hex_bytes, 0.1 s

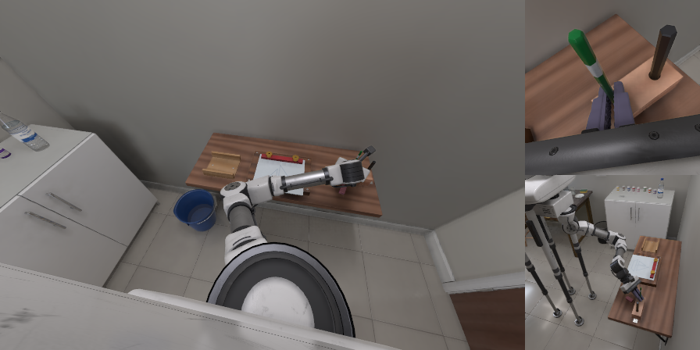R 369 556 470, 46 64 62, 80 0 -60, 6. Base. Camera 626, 0 79 61, 100 0 0

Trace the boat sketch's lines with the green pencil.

8657FB7A6800800800FFC800800800
